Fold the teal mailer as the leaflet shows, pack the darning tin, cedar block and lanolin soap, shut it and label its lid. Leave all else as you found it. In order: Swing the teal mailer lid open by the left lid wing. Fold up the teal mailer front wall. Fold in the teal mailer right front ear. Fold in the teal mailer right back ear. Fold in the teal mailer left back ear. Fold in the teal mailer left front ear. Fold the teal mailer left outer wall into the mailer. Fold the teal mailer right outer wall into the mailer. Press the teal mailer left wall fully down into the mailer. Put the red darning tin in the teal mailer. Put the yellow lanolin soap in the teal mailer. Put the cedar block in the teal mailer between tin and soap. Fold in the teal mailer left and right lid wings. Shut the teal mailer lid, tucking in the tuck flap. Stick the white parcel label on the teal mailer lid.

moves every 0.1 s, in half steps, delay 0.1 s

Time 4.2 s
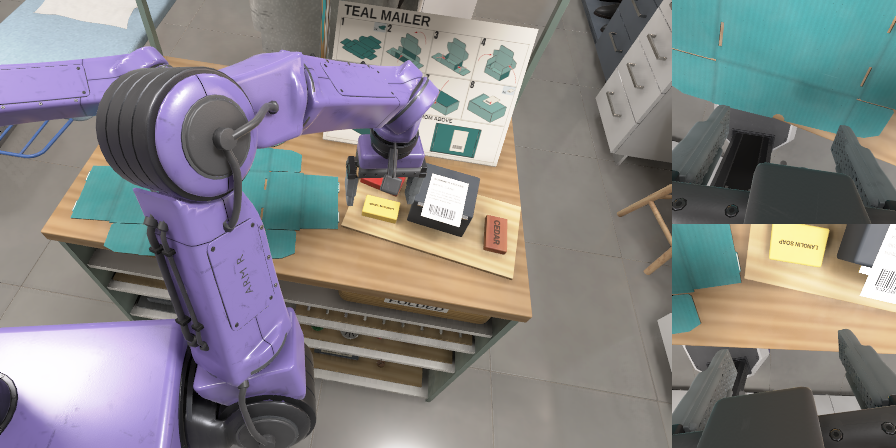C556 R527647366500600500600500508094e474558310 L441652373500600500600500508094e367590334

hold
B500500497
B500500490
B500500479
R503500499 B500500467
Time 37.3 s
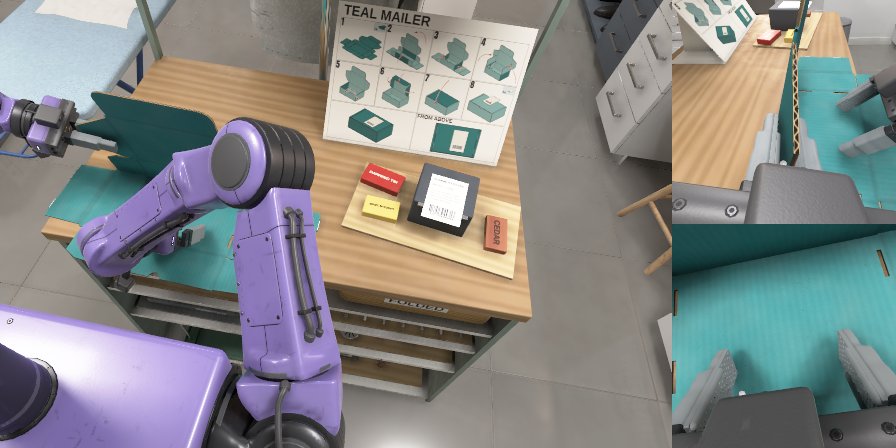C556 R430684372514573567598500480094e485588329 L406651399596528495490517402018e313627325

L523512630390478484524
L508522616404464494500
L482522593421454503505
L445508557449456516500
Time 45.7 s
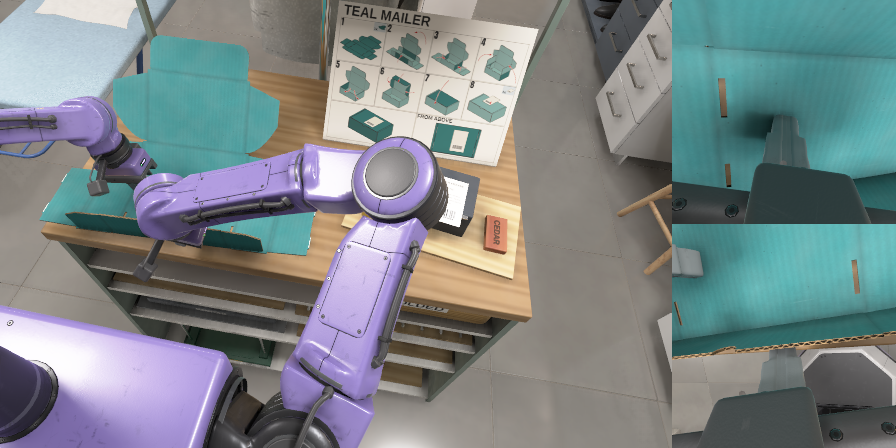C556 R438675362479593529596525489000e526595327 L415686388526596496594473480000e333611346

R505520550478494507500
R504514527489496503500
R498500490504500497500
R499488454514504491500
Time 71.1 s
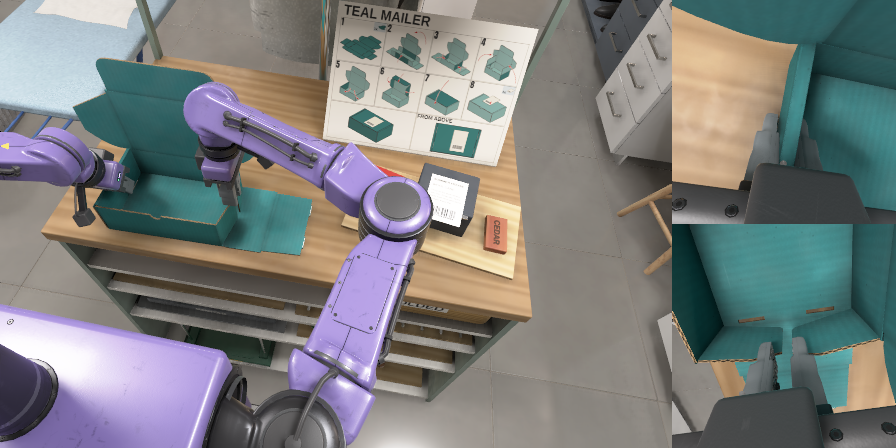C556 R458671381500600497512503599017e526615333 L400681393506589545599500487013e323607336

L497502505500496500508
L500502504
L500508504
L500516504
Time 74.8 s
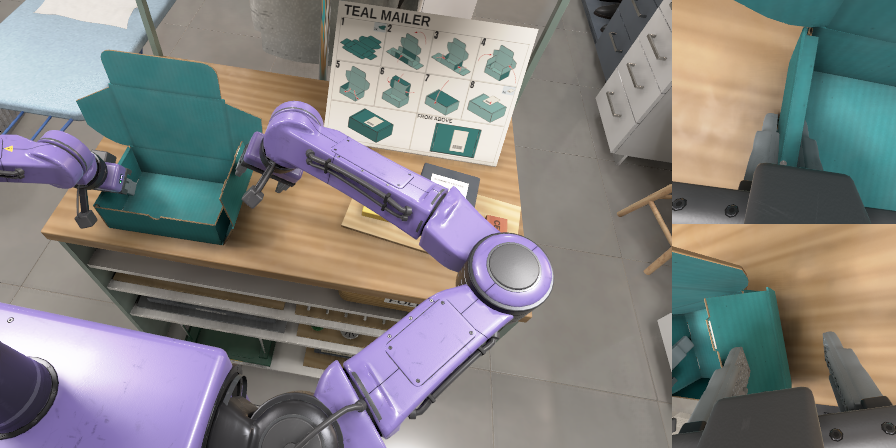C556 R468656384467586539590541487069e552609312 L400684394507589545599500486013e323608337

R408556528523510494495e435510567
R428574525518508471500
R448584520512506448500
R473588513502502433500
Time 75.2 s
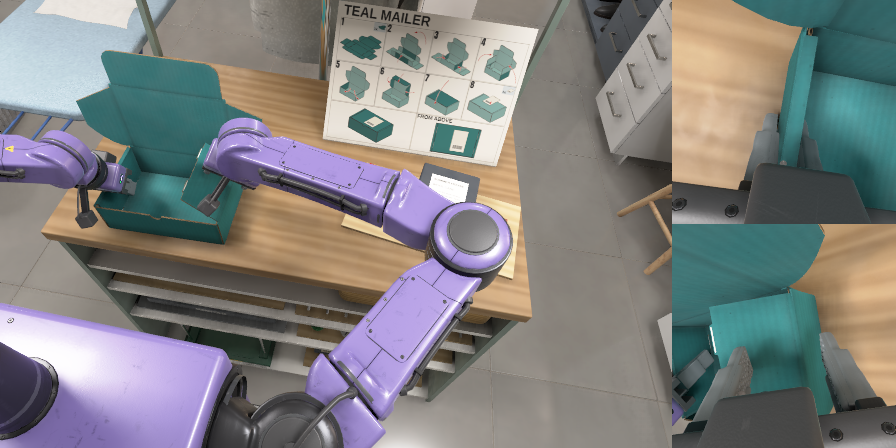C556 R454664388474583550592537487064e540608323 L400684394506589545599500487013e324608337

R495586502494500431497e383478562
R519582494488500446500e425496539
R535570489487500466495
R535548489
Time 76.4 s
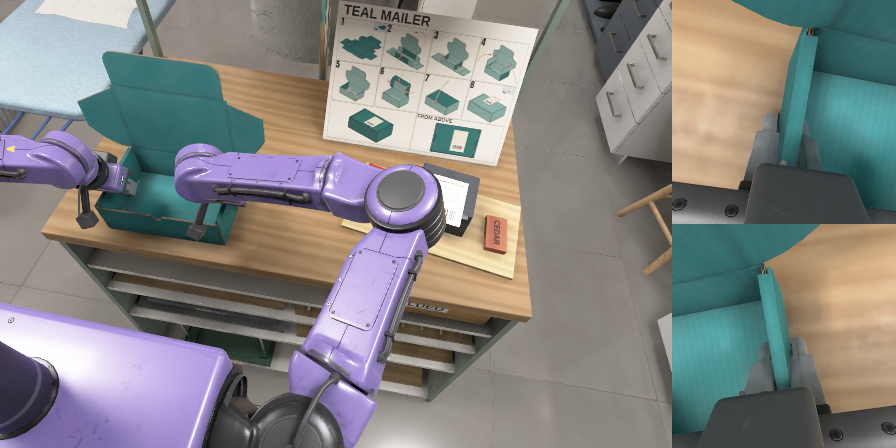C556 R457680387505589545599501486015e528607330 L400684394506589545599500486013e324608337

hold
R502500501499500497514
R499500502
R497506501
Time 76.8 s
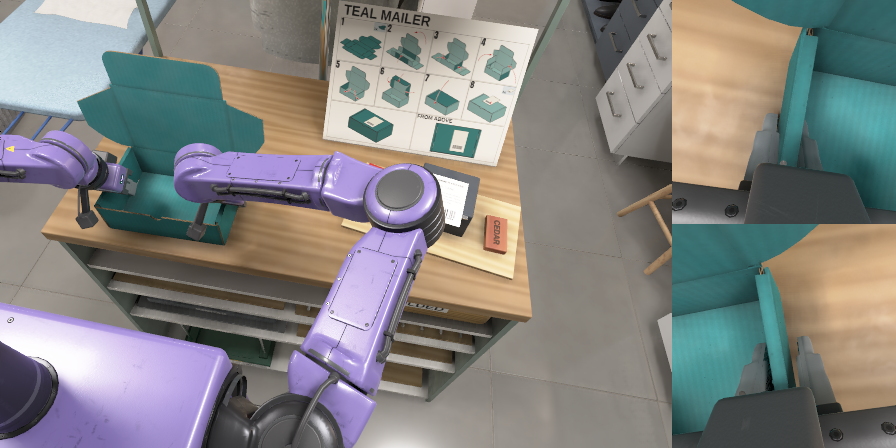C556 R458680387506589545599500486029e528607330 L400684394506589545599500486013e324608337

R497512501
R498514499
R500510500500500500471
R504504500
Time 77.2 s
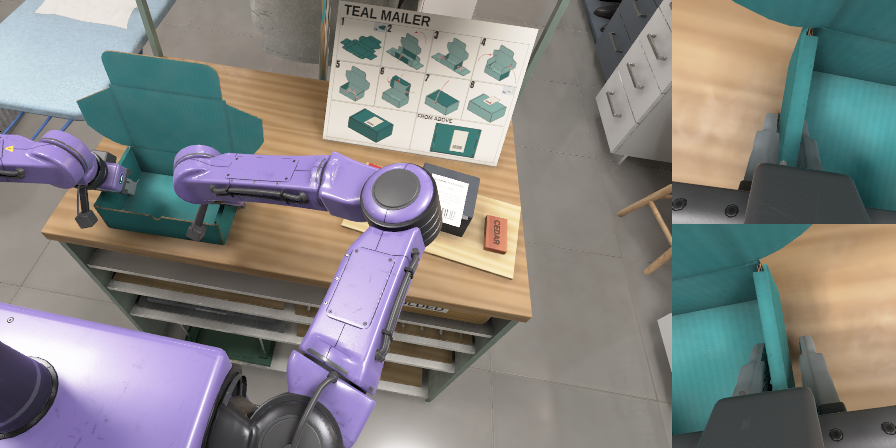C556 R457682387507589545599500486028e527607331 L400684394506589545599500486013e323608337

R507500499
R512500499
hold
hold
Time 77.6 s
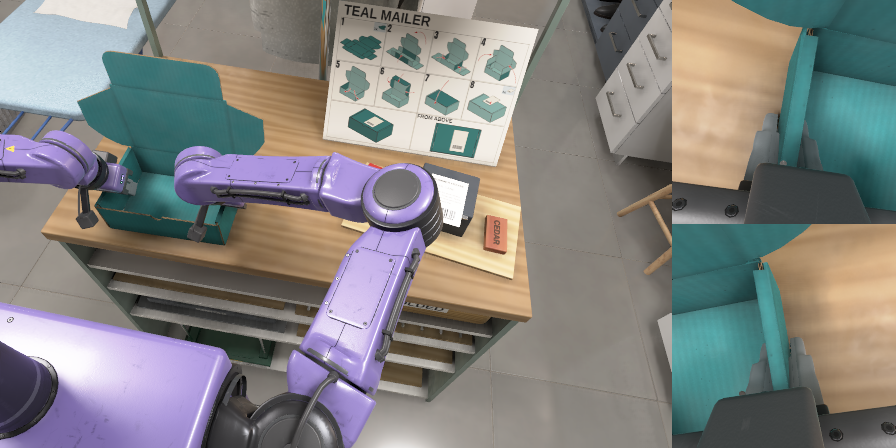C556 R457682387506589545599500486013e527607331 L400684394506589545599500486013e324608337

R506498501
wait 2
R504500502500500500508
R501502503
R501508503
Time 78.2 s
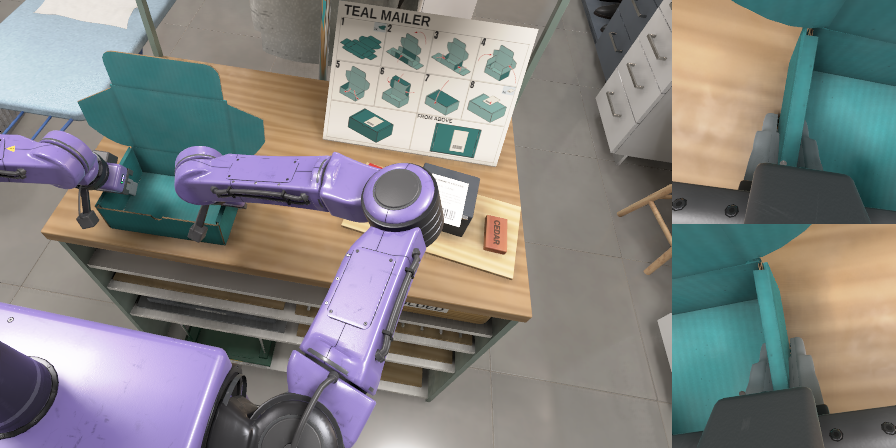C556 R458682387507589545599500486014e527607331 L400684394506589545599500486013e324608337

R501514503e501514503
R501520503
R502526501
R502526501
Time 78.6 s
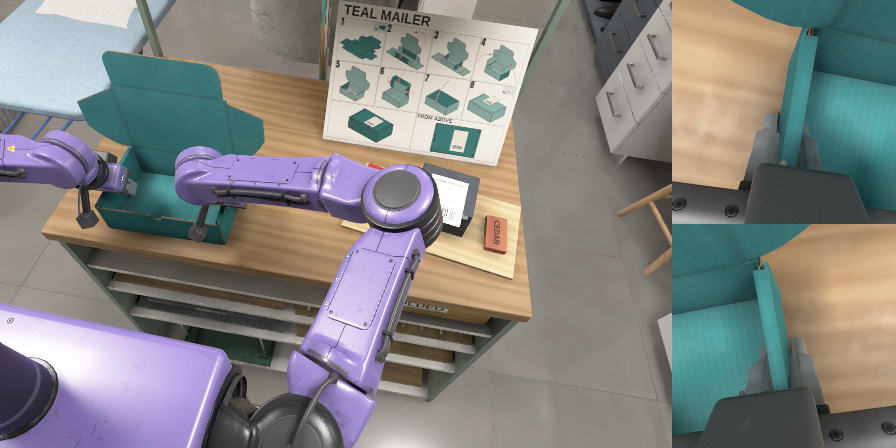C556 R457682387506589545599500486015e527608331 L400684394506589545599500487013e324608337

hold
hold
hold
hold
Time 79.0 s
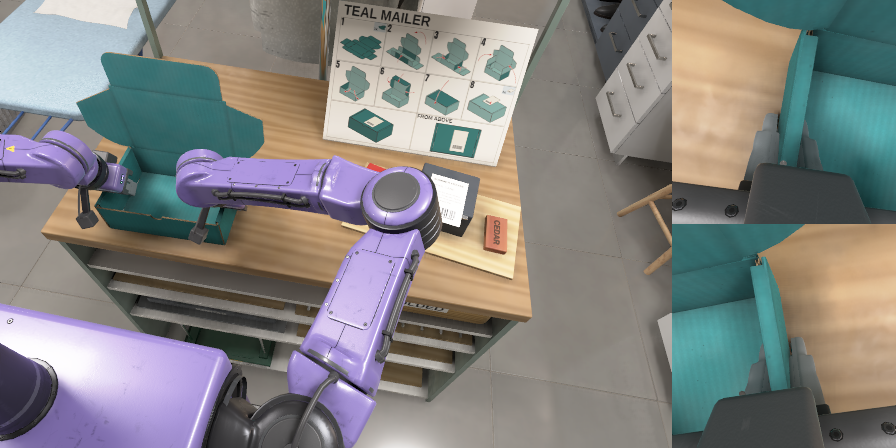C556 R457683387506589545599500486015e527609331 L400684394506589545599500486013e324608337

hold
R499500502501500498519 L498502504500500500504
R496482498501498498520 L500500504500498500500
R493446483e506468489
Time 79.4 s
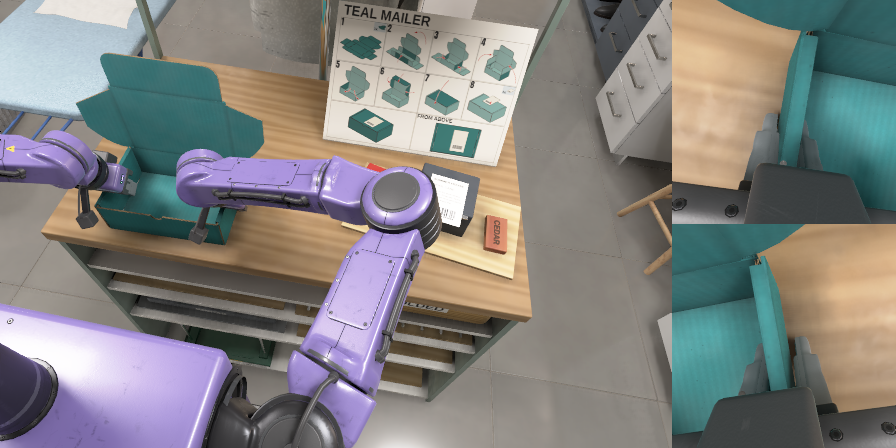C556 R457683387506589544599500486034e527608331 L400684394506589545599500486013e324608337

R492408464e513448480
R497384451500496500500e523436469
R513382450496492498507e534438462
R548404474491476495500e559466452
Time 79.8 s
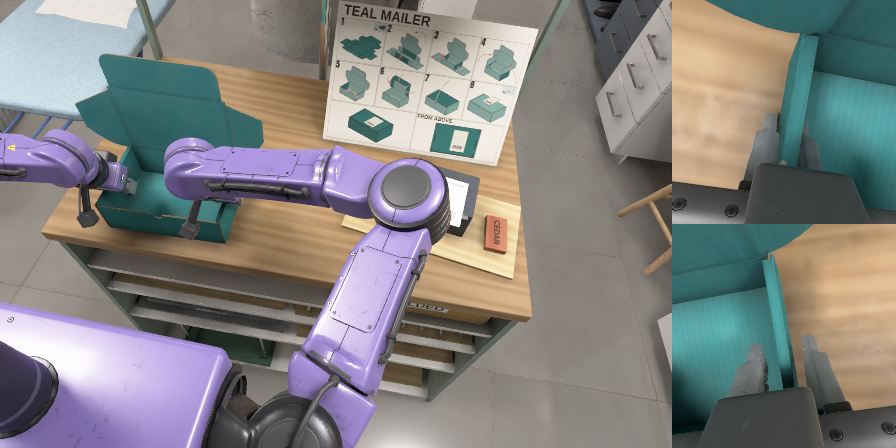C556 R456671382506589545599500488041e529603329 L400684394506589545599500487013e324608337

R587432503484460492507e584500445 L504500500
R627462534479442489500e600534440 L521500507
R655484553475432487508e595550442 L544500515500502500500
R670496564474426486500e579556449 L572500527
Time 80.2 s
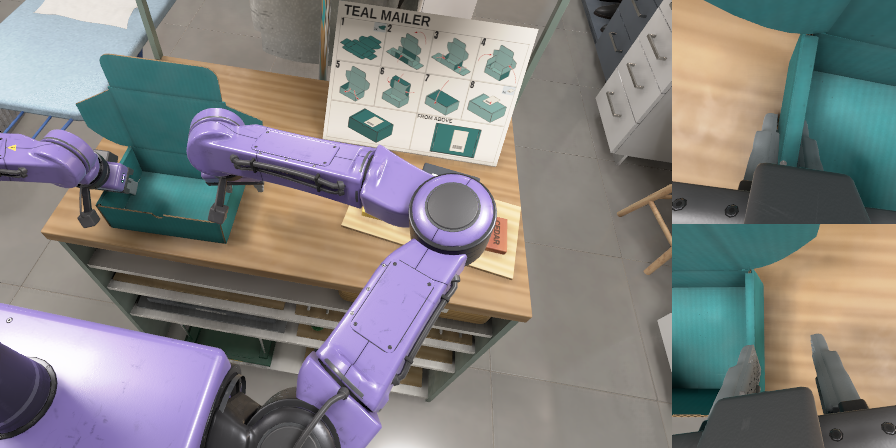C556 R472660384500593537599495513056e543602319 L402684395506589545599500487013e326607339

R679500568472422485507e561554458 L591500533
R681500569472422485500e539548473 L605500538500504500500
R681500569472420485508e514534494 L607500537
R682502568472420485500e496528512 L599500535
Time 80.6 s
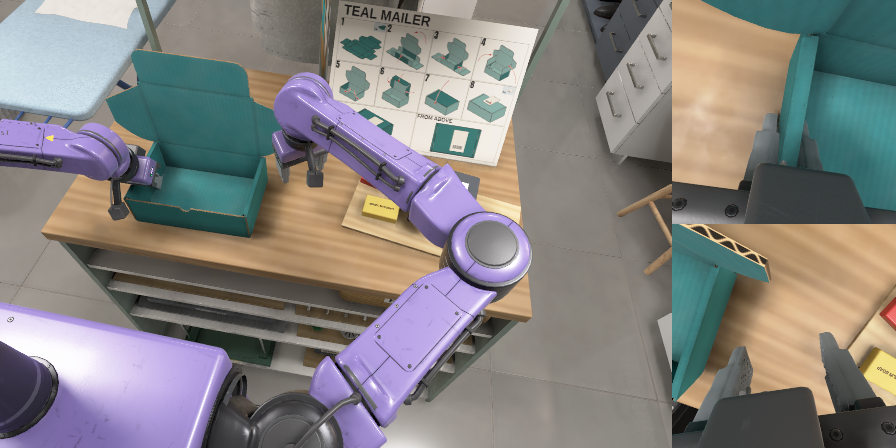C556 R499660394495598522585493552071e551610314 L416684400506589545599500486013e339604349

R682500568472420485507e476520528 L582500528
R681500569474422484500e457520547 L556500519501502498500
R674498566474426484500e434518564
R628500548482444488500e439512554
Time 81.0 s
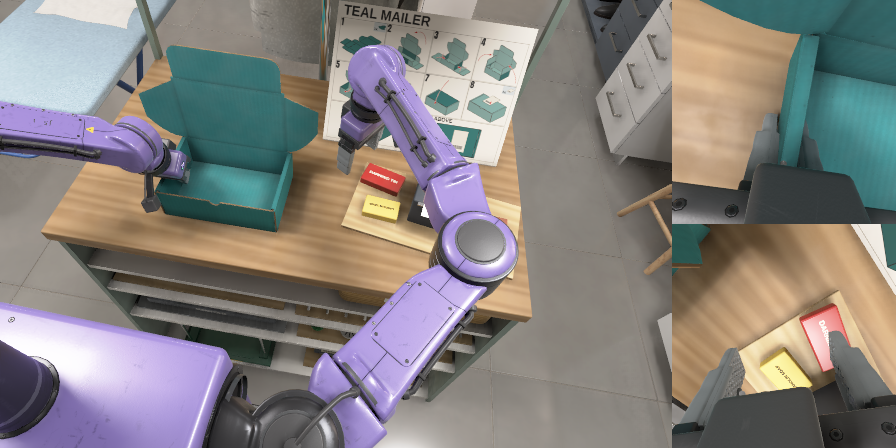C556 R524660403496600507561497579078e548612317 L427684404507589544599500485013e348604353

R576500527
R530500512496484495500
L500500500502500501500
hold
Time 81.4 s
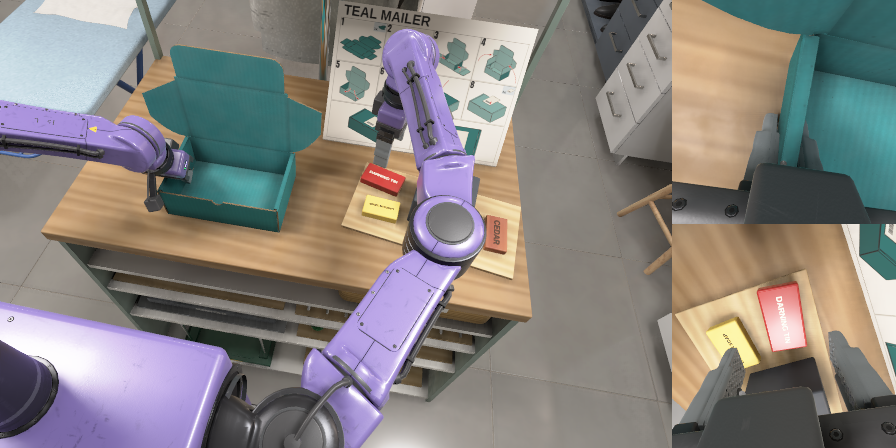C556 R536660408499600500544501590078e541614324 L427684404507589544599499485013e350604354

hold
R499540497 L501496503502500501521
R499580497 L499488502
R500612496 L498460487
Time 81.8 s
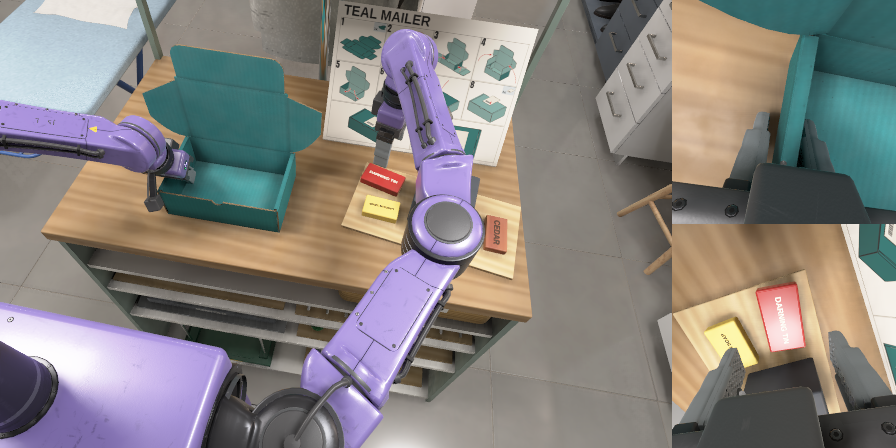C556 R536664407500600500544500590078e541615324 L427683404507589545599500485034e350603354

R499618497e512552495 L495430470e477468479
R501600498e506546497 L492404455e469456470
R499576497e504538497 L487390448499504502500e463454464
R498546499 L476386456496516507500e455460460
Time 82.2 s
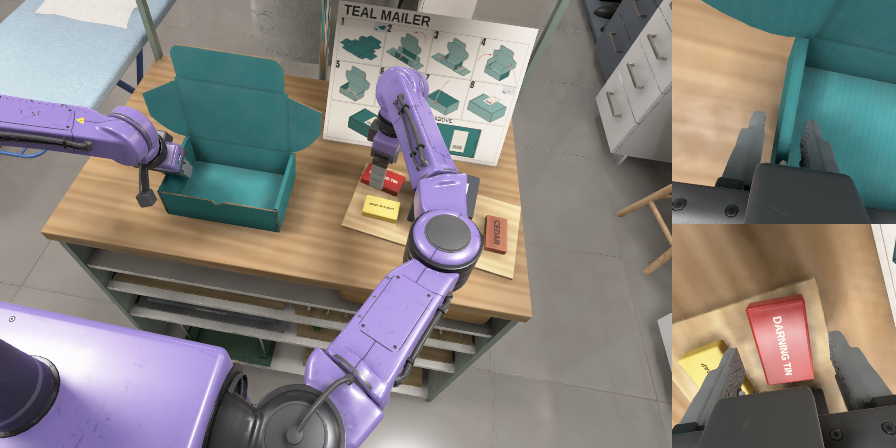C556 R536680407500600500544500590078e542622324 L427671399507589545599500485034e346598350

R500524500501500498469 L464384469495532513497
R500510500 L443384492491554525500
L426384511489574533497
L417386528486590538500e451502465
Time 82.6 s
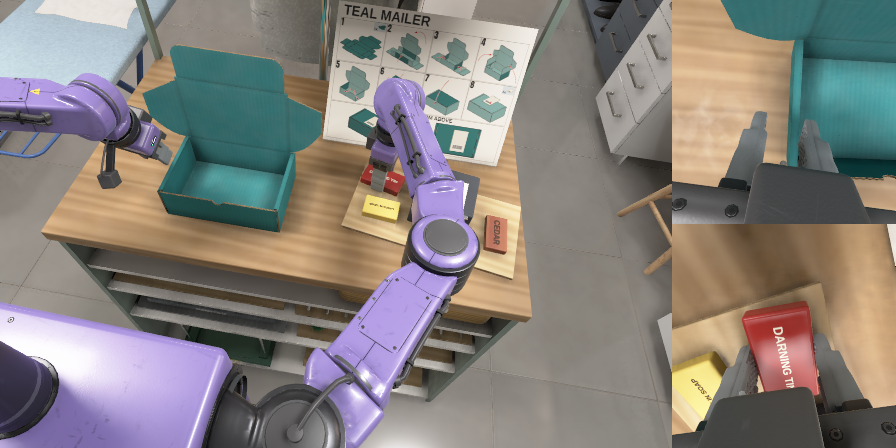C556 R536683407500600500544500590052e542623324 L421656396508590542595507468030e340594345

L417390540485600537500e467508478
L434400555483606532500e490510497
L453414568480608525500e516508517
L477430581478610516500e548510542
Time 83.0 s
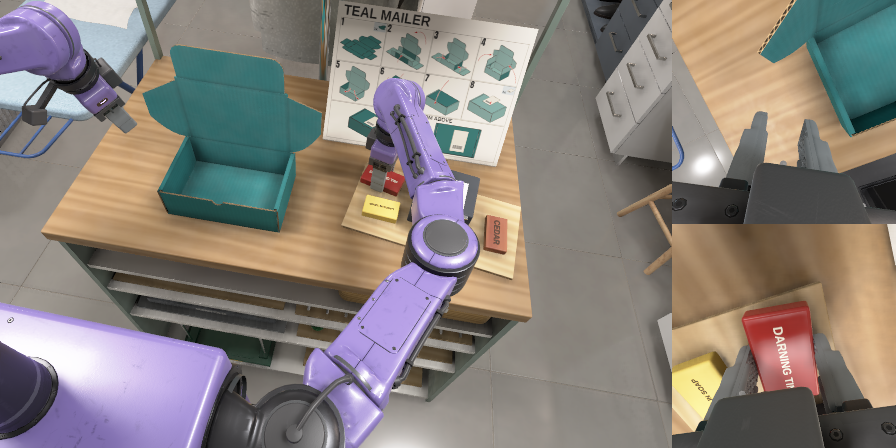C556 R536683407501600500544500590052e542624324 L409638403510595528558518421030e334595341

L497442591475608509500
L509452593474606502500
L514458592473600499500
L514468571479578498500
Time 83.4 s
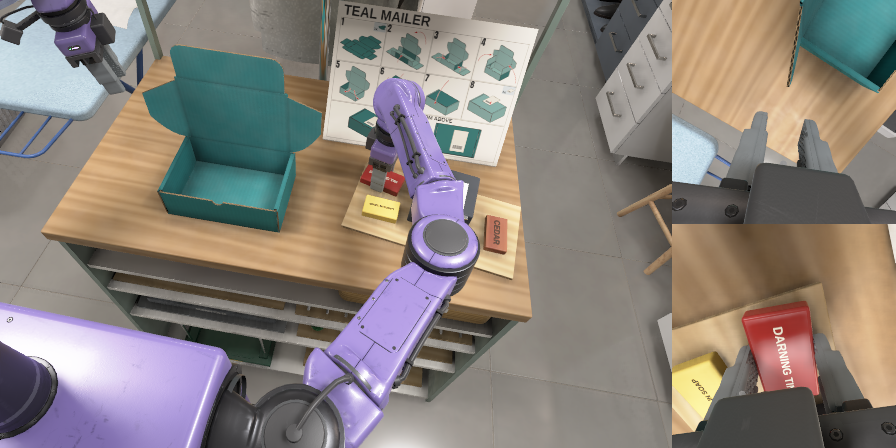C556 R536683407500600500544500590052e542623324 L408629417516598507507506400030e348595350

L510480544488550498500
hold
hold
hold
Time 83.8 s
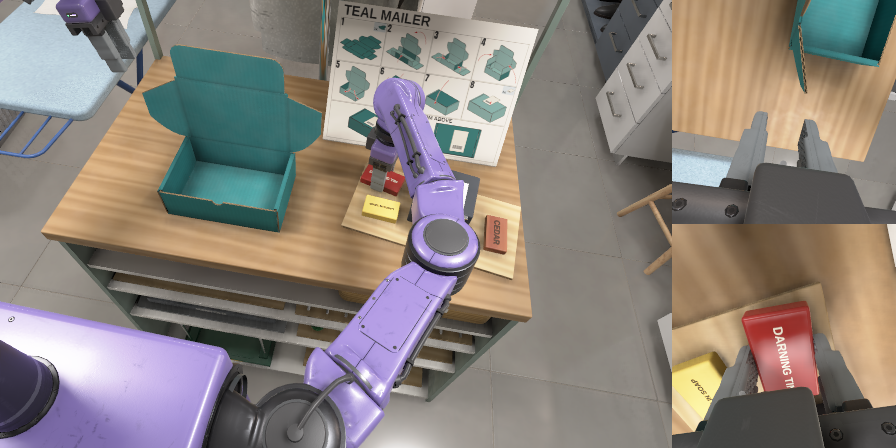C556 R536683407501600500544500590052e542623324 L410627422518598497485500401030e359596354

L501500503
hold
hold
R500498500
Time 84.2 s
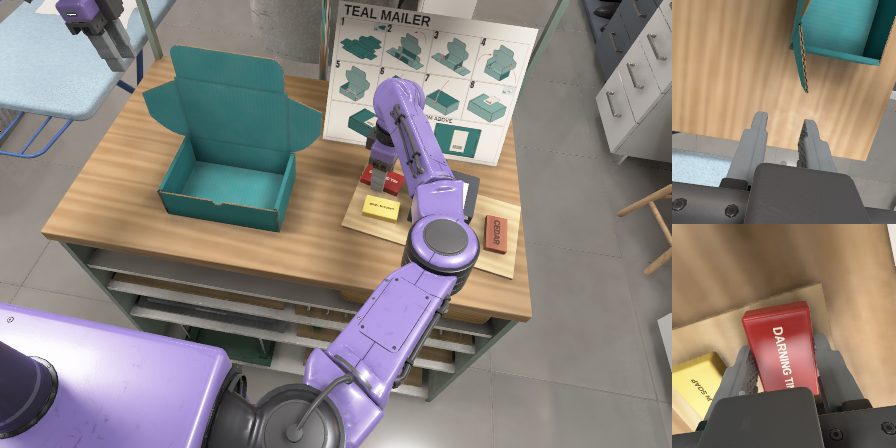C556 R536683407501600500544500590052e542623324 L410627423518598498485500401030e359596354

R500476500
R500446500
R498404499500502500500
R492376494499506502500e500450496
R474376481500522500500
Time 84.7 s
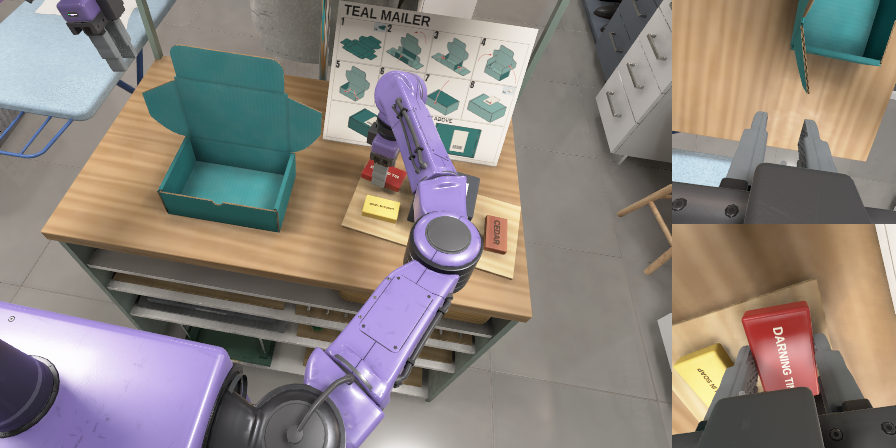C556 R536675407501600500544500590052e542618323 L410627423517598498485500401030e359596354

R449394464500542500500
R414432440500572500500
R386464421499596502500e536454458
R363488409499610502500e529458463
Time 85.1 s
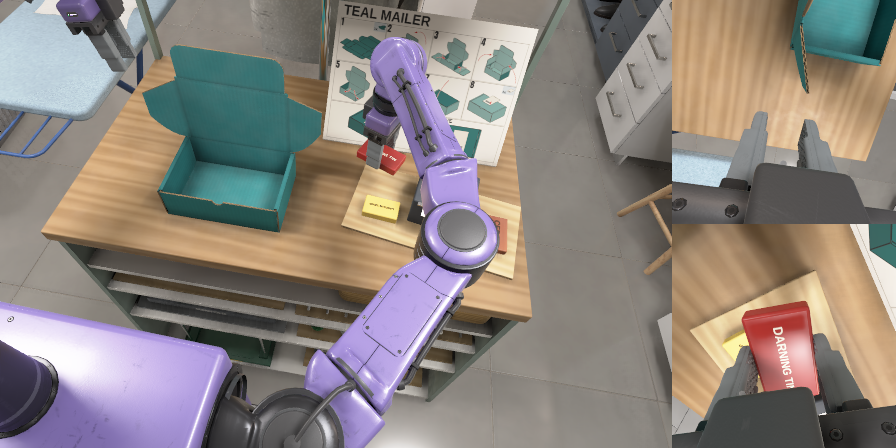C556 R529660402501600501563499577052e546610319 L410627423518598498485500401030e359596354

R351498409497612501500
R344502428497602501500
R337502453497588501500e457456525
R328502487499568502500e425464551
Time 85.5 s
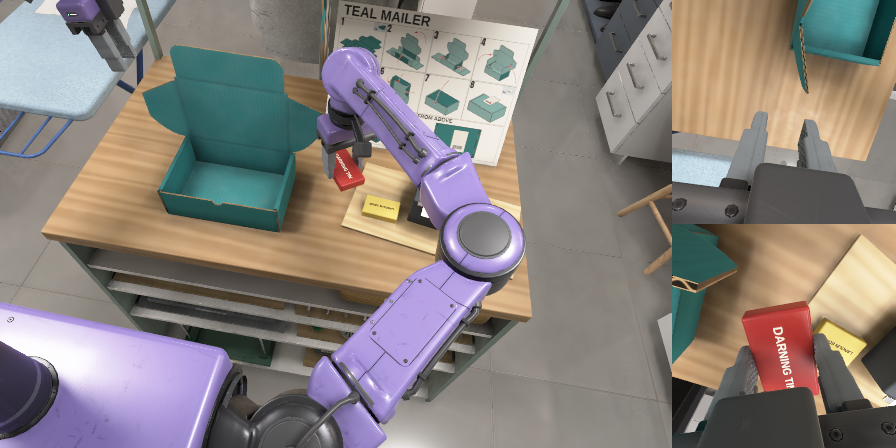C556 R507659390501600501595499531052e546603317 L410627423517598498485500401030e359596354

R322502516499550502500e398474568
R317502536499536502500e373482577
R316502547500530500500e352490577
R313500552502528501500e338498570
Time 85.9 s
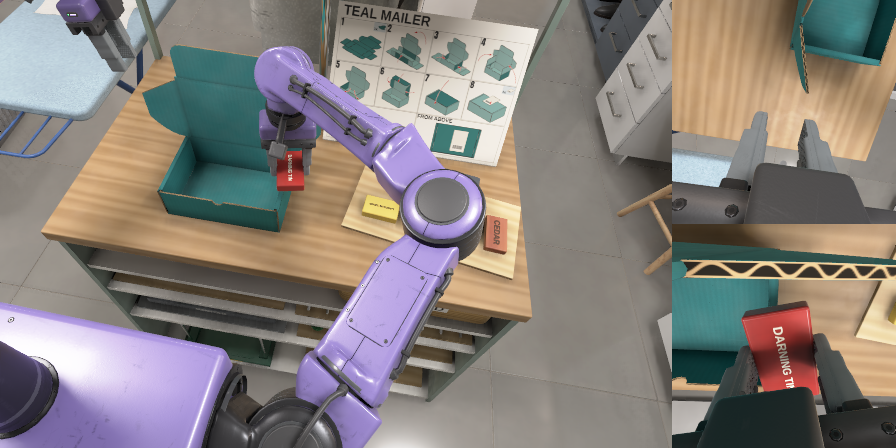C556 R480659392501600499600499504052e529600328 L410627423517598498485500401030e359596354

R316502551502526501500e328508558
R327512548504524502500e331520544
R349530541502522501500e343538530
R390560532
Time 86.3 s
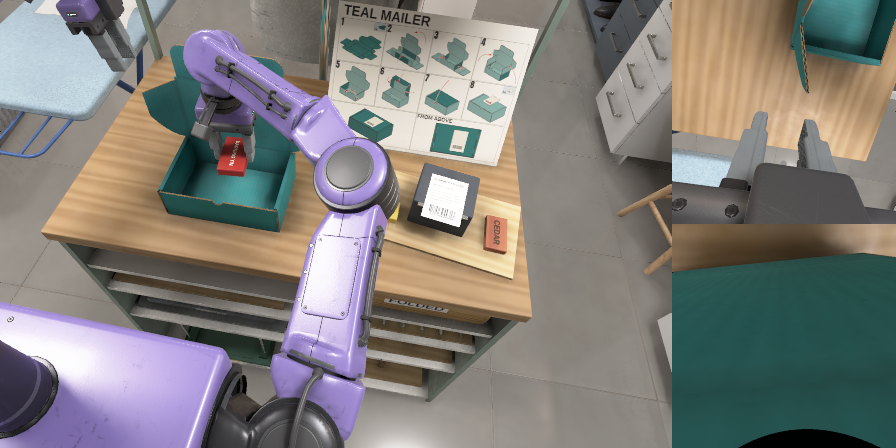C556 R453660400501600499600499490052e503602336 L410627423518598498485500401030e359596354

R431588520502510501500
R465610511
R486618504
R497604501e498550508
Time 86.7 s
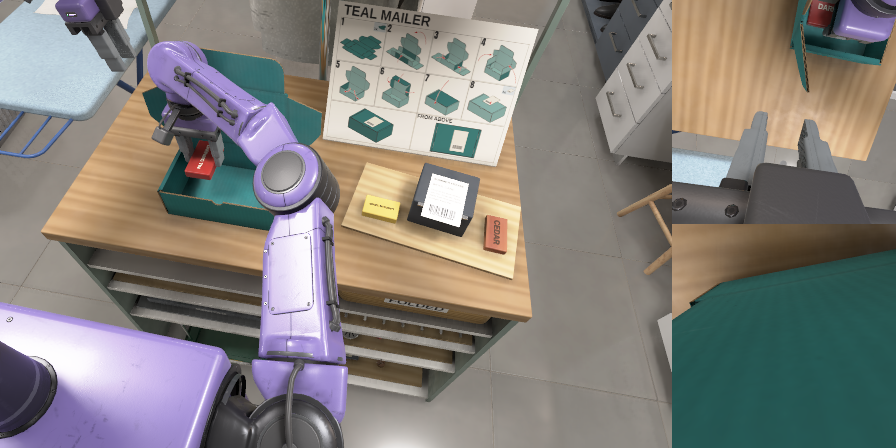C556 R442670403501600499599499484052e494608338 L410627423518598498485500401030e359596354

R500580500e502542505
R500548500
hold
hold
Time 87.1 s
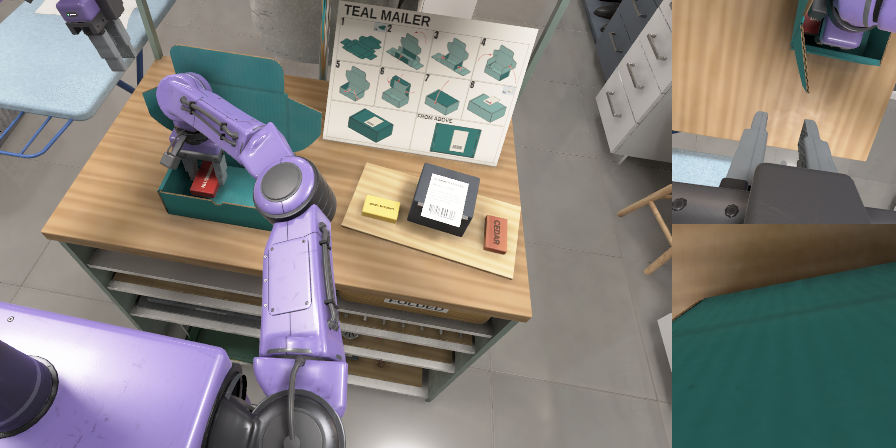C556 R441684403500600500599499484052e493615339 L410627423518598498485500401030e359596354

hold
hold
R500502500500500500510
R500502500500500500508
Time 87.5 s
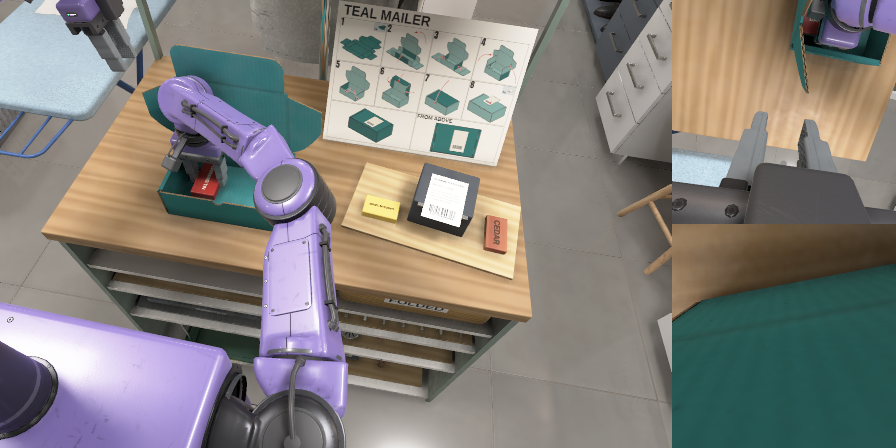C556 R441685403500600500599500484061e493615339 L410627423518598498485500401030e359596354

hold
hold
R501494498
R501466498
R503432499
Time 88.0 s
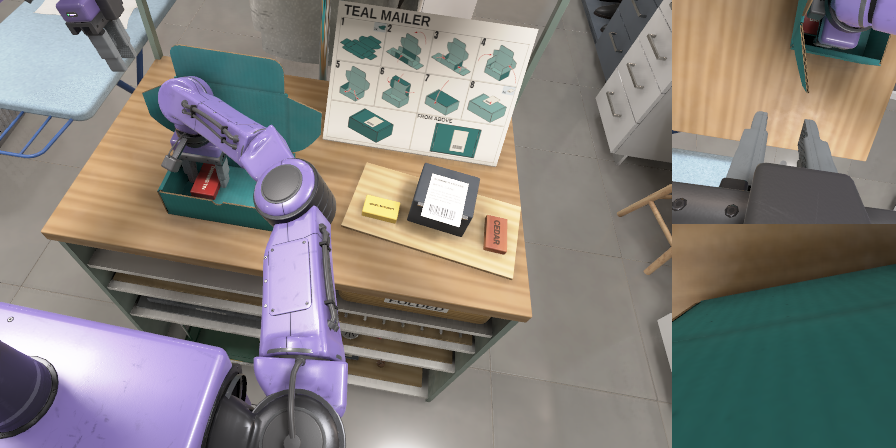C556 R441685403500600500599500484060e493615339 L410627423518598498485500401030e359596354

R504390500
R514368496500498500503e517438489
R546378486500492500500e553436485
R585406473500484500505e598444482
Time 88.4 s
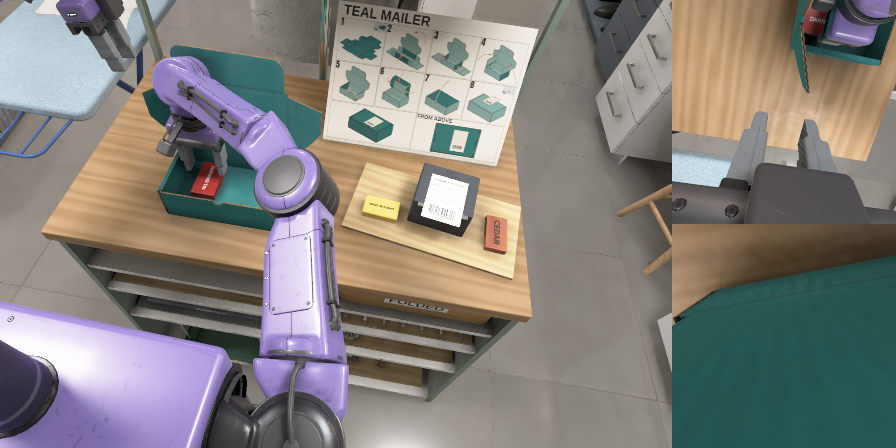C556 R442672403500600500599500484061e494608338 L410627423518598498485500401030e359596354

R631444463500478500500e639454472
R661470454498472499503e665472459
R678488448498470499500e671486447
R684494444498468499503e666496435
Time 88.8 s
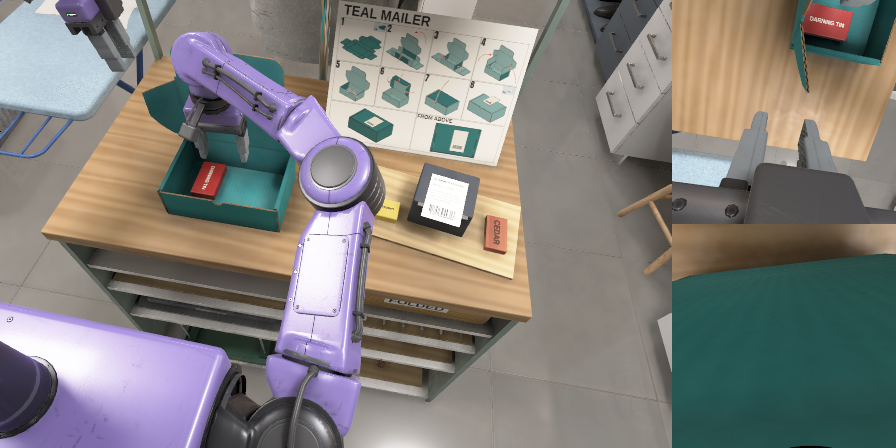C556 R460660398500600501600500496069e518600332 L410627423518598498485500401030e359596354

R684498444498468499500e656506425
R683500446498464499500e642514417
R678500452498454499500e624524417
R668502461498440499500e607534419
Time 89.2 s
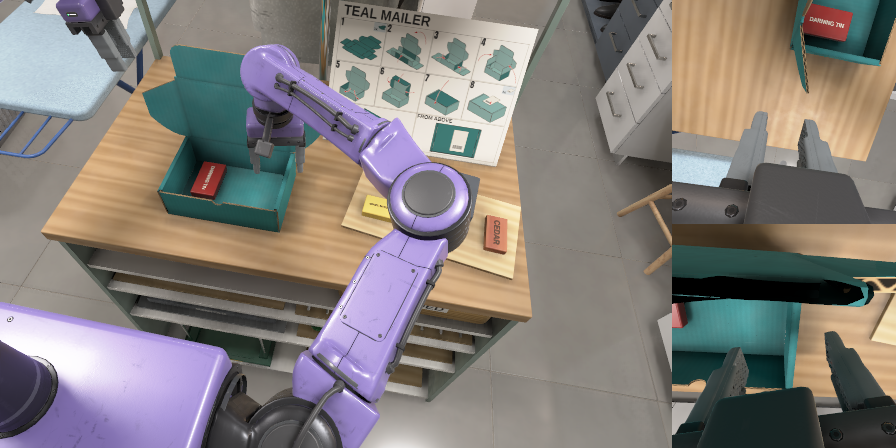C556 R485659391500600501599500511072e536601324 L410627423518598498485500401030e359596354

R654502476498422499500
R643506488498404499503
R632506498498390499500
R627508504498380499500e538546468
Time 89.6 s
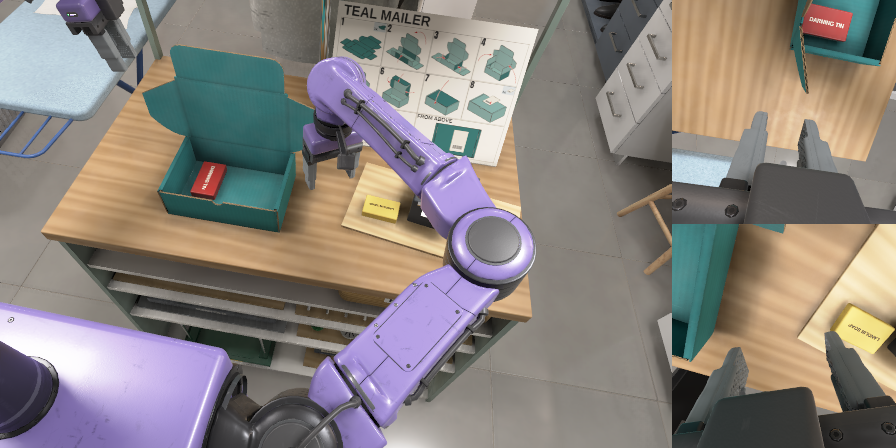C556 R511659386500600501586500551075e553607311 L410627423518598498485500401030e359596354

R623506507500376500500e530544473
R614506507501380498500e525540475
R586504505501410498500e517526482
Re508518493
